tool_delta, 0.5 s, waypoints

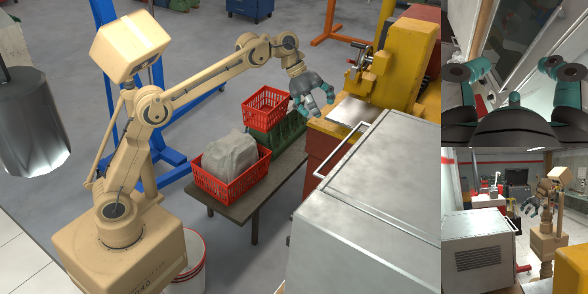R 276 653 993, 48 80 -37, 61 -60 -51, 75, tips 0 -48 120, 41 24 119, -42 24 120. Camera 2190, -2 63 78, 100 4 0

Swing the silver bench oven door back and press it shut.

done
